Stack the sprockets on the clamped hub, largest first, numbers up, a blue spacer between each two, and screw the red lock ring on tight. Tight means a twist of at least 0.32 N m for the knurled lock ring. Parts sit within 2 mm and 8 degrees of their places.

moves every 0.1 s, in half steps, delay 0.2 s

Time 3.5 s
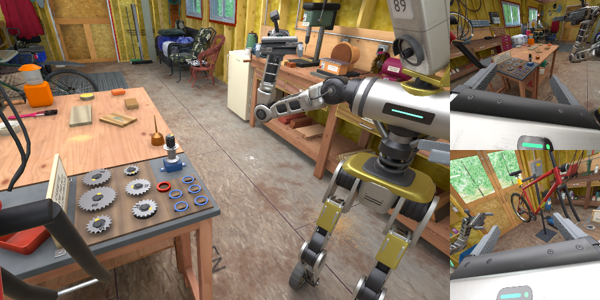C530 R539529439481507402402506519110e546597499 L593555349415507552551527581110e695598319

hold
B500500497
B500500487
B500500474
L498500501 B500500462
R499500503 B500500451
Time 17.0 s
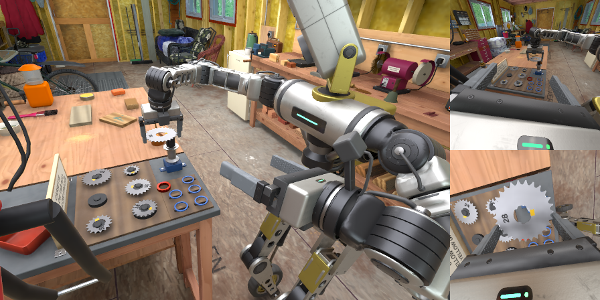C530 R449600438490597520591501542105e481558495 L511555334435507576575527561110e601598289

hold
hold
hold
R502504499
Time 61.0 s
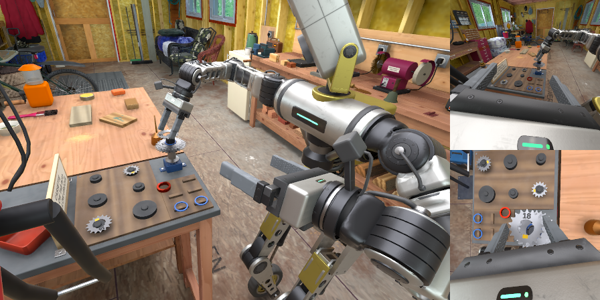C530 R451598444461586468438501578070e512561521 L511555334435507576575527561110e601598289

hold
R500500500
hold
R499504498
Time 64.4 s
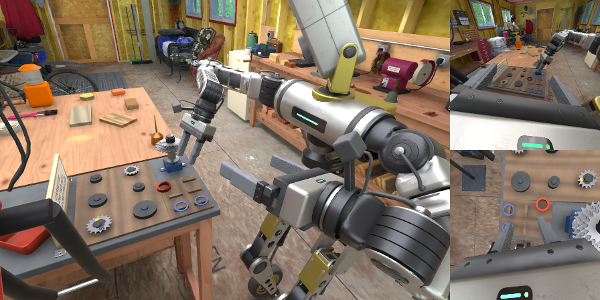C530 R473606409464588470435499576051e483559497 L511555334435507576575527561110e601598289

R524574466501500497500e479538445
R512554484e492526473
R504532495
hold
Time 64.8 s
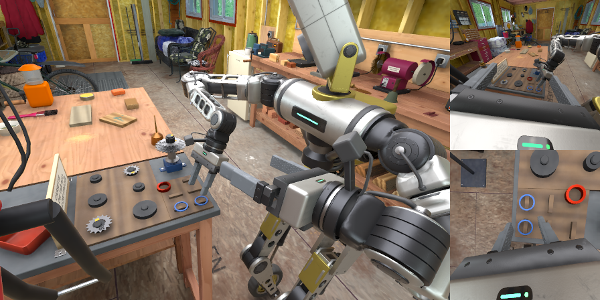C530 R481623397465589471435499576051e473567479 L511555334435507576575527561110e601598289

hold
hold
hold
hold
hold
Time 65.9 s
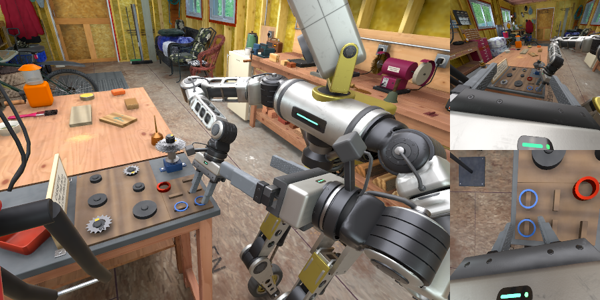C530 R482629396465589471436500577051e472570477 L511555334435507576575527561110e601598289

R500510500
hold
R500502500498500501485
hold
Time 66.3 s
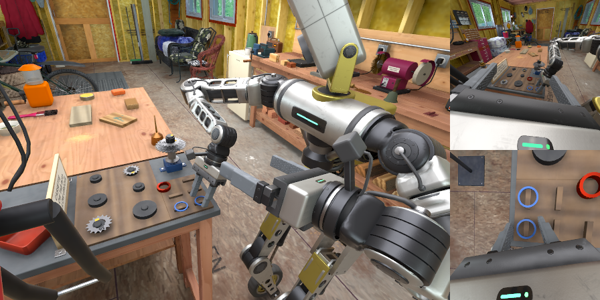C530 R482632396465589471436500576051e473571477 L511555334435507576575527561110e601598289

R501500502
R501500502500500500496
R500498500
R500486500
R497468504500502500500
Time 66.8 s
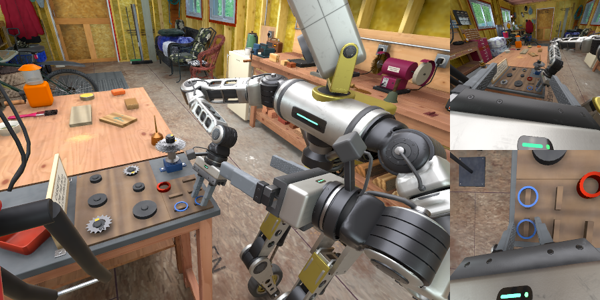C530 R482632396465589470436500576039e473572478 L511555334435507576575527561110e601598289

R487442521500510500500
R474422540500520500500e512452542
R457414563502530499500e526448563 Le500502500
R445416581502536499500e542456580 Le500500500
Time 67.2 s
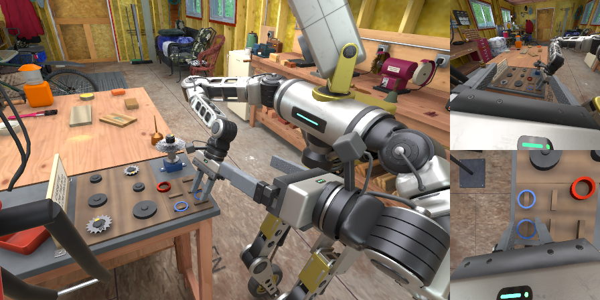C530 R481625398464589471438500578039e473568480 L511555334435507576575527561110e601598289

R440424598500536500500e560466590
R440436607500536500500
R436448611500538500500
R432460611503538501500
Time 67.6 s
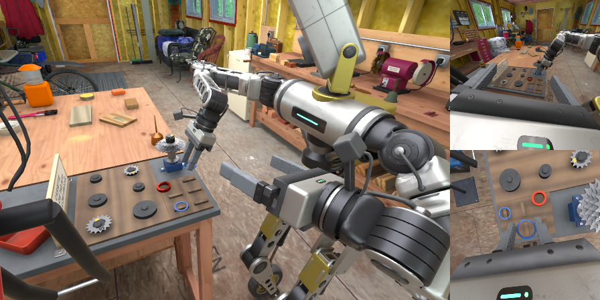C530 R470608414459589481458500591039e482559496 L511555334435507576575527561110e601598289

R435474605503534501500
R444488593500530500500
R460498568500522500500
R475500541501514502500
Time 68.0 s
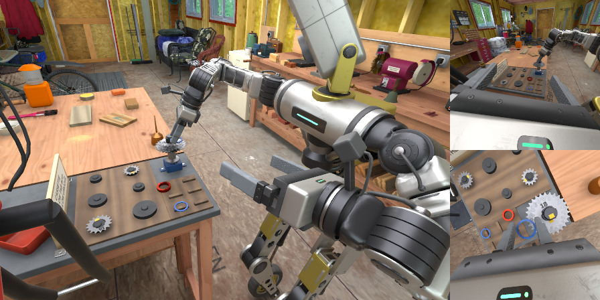C530 R457599438455589493484500599039e497559512 L511555334435507576575527561110e601598289

R487500518
hold
hold
hold
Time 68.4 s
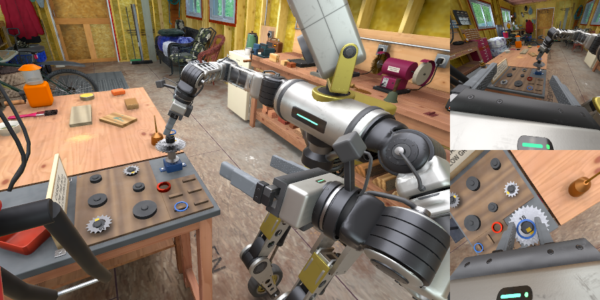C530 R451598448454589498495500600039e502560516 L511555334435507576575527561110e601598289

hold
hold
R499502498
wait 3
R500504500
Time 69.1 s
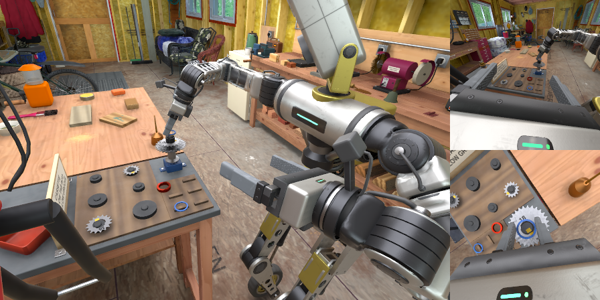C530 R450599448454589498495500600039e502560515 L511555334435507576575527561110e601598289

R498510501
R498514501
R498516501
R500518500
R500518500
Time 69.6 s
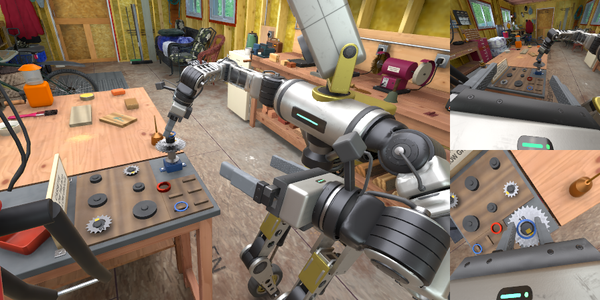C530 R450600448454589498495500600039e502560516 L511555334435507576575527561110e601598289

R500520500499500498500
R500524500
R500520500
R500512500
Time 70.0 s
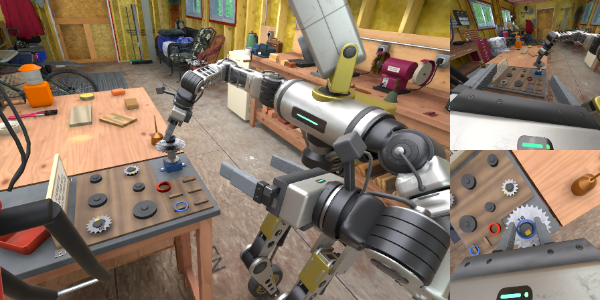C530 R450604448455589498495500600039e503561516 L511555334435507576575527561110e601598289

hold
R500502500
hold
hold
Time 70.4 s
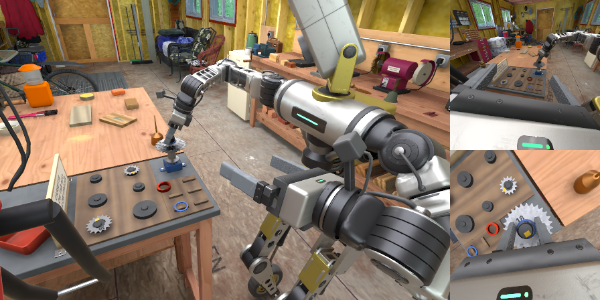C530 R450607448455589497495500600039e503561516 L511555334435507576575527561110e601598289

R500500500500500500511
hold
hold
hold
R500494500500500500528
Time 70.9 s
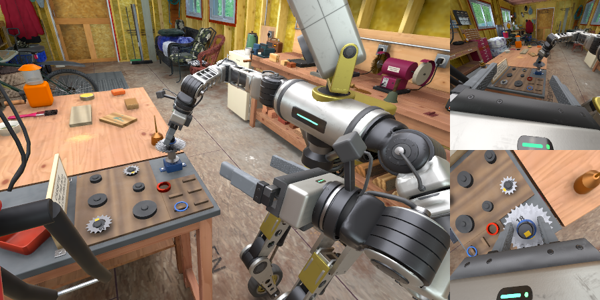C530 R450607448455589497495500600050e503561516 L511555334435507576575527561110e601598289

R500480500
R498468492500498500500
R491460480501494502500
R478468453501486502500
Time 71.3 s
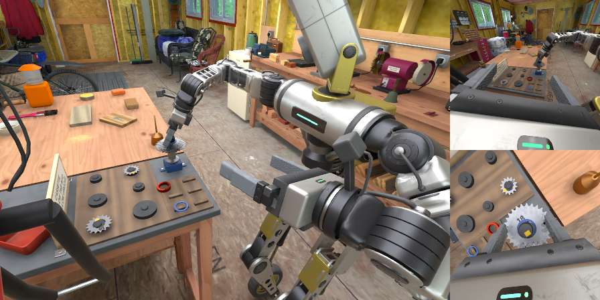C530 R450606448455589497495500600078e503561516 L511555334435507576575527561110e601598289

R462488420499474503500
R451512395499466503500e429490439
R446528383498462505500e430490427
R446536379498460505500e433500425
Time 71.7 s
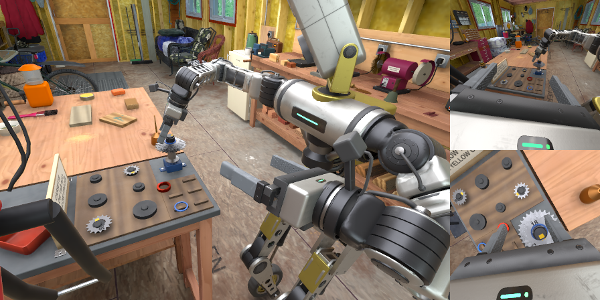C530 R446600438454589493485500599078e494560510 L511555334435507576575527561110e601598289

R444540380498458505500e441512423
R445546382497458504500e446514416
R446550383496460505500
R448550382496460505500
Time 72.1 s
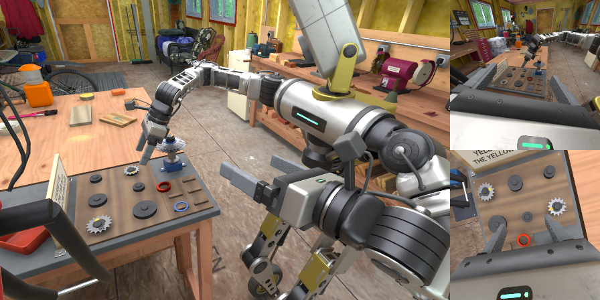C530 R435605416456588481461500592078e480559493 L511555334435507576575527561110e601598289

R447552385496460505500
R451550392496462505500
R455548404496466505500
R465538425497472504500
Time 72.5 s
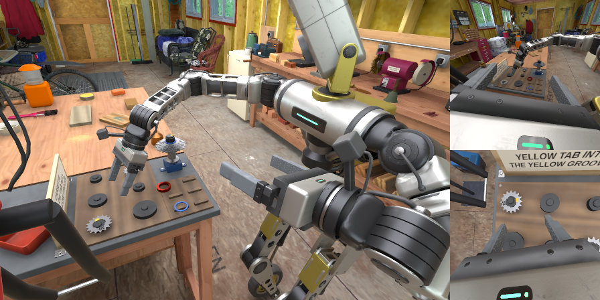C530 R423617388462586465432500574078e471564474 L511555334435507576575527561110e601598289

R475526452497482504500
R486514476497490502500
R495506491498496501500
R499502498
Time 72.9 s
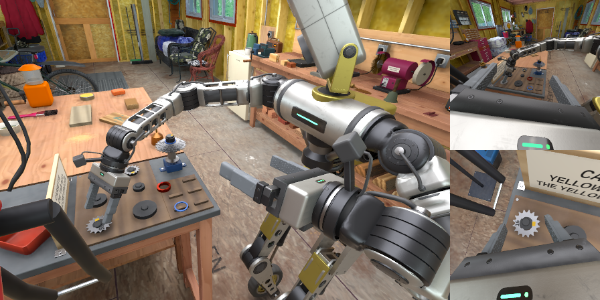C530 R415625372469584457419500559078e468570458 L511555334435507576575527561110e601598289

hold
hold
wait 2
R498500501
hold
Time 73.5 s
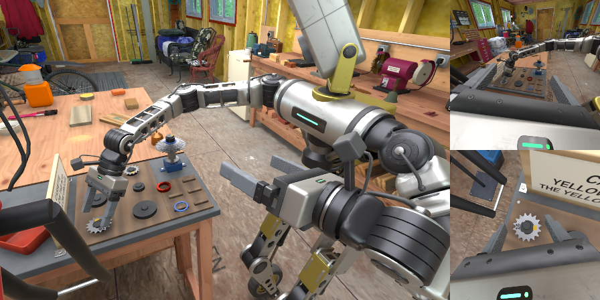C530 R415626371469584455418500557078e468571457 L511555334435507576575527561110e601598289

hold
hold
R500510500
R502518499
R502524499
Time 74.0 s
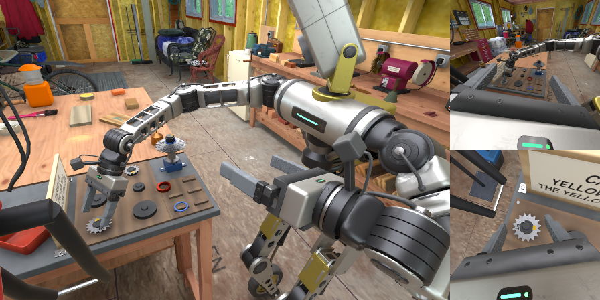C530 R414626371469584455418500557078e468571457 L511555334435507576575527561110e601598289

R500522500
R500516500
R500510500
hold
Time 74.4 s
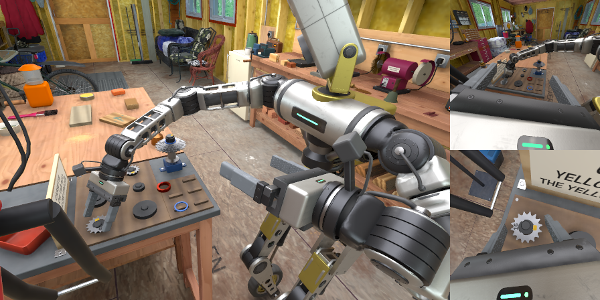C530 R415631371469584455418500557078e469573456 L511555334435507576575527561110e601598289

R500502500500500500479
hold
hold
hold
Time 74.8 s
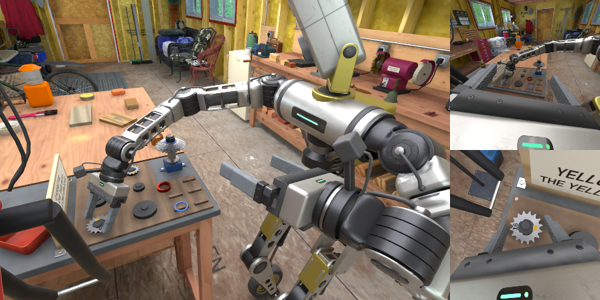C530 R415632371469584455418500557063e469573456 L511555334435507576575527561110e601598289

R500498500
R501488502
R501472506500502500490
R507450521500514500500
R517432539500528500500
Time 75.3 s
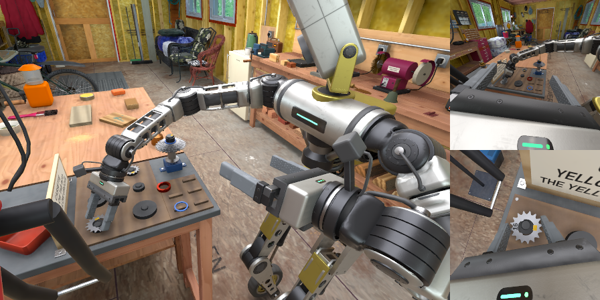C530 R415631371469584455418500557063e469573456 L511555334435507576575527561110e601598289

R529422564500548500500
R539422586502566499500e508450564
R545430601502576499500e513456559
R547438609500578500500e516466557
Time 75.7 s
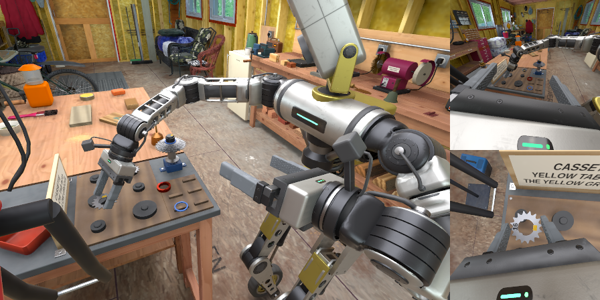C530 R419616381458584465436500577063e469566465 L511555334435507576575527561110e601598289

R550448614500578500500e518474552
R554456617502578499500e518476549
R556466620501578497500e519482542
R557472624501578497500e521488541
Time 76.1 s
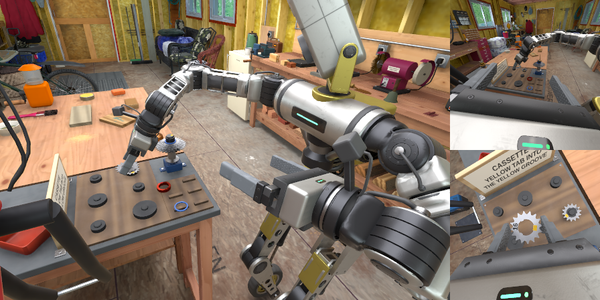C530 R430603404446584492487501599063e472558478 L511555334435507576575527561110e601598289

R561482626502580499500e523494545
R560492624502578499500
R556500613502570499500
R549504596501560497500e528500542
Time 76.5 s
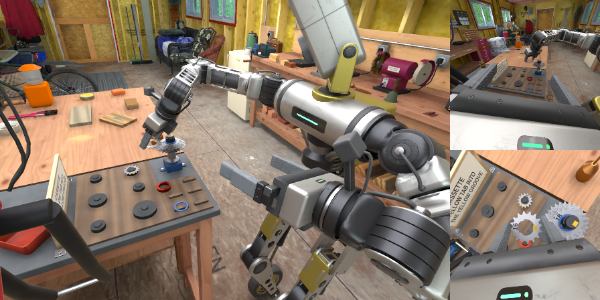C530 R441598427449584519537501593063e477555488 L511555334435507576575527561110e601598289

R535506567501544497500e521494529
R521506541501528497500e513492516
R509504520502514499500e505498504
hold
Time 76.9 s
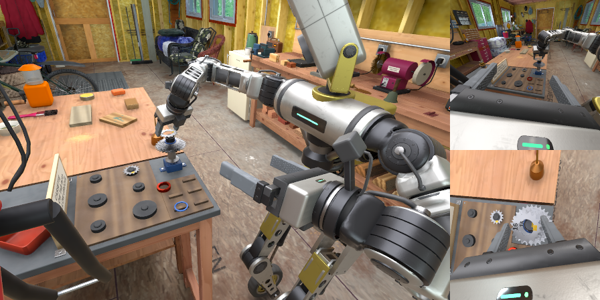C530 R451598447462584539572501569063e483555497 L511555334435507576575527561110e601598289

R500500500
hold
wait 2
R500506500499500498500
R502512499
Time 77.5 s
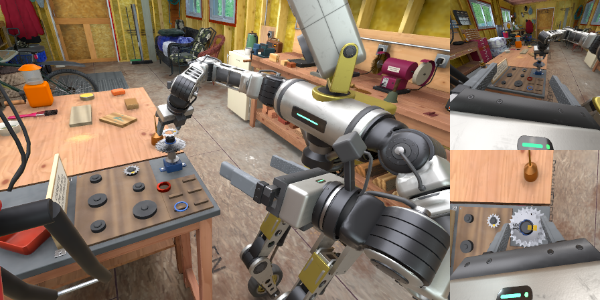C530 R452599450465584542577500564063e483555498 L511555334435507576575527561110e601598289

R500518500
R500520500
R500524500
R500526500
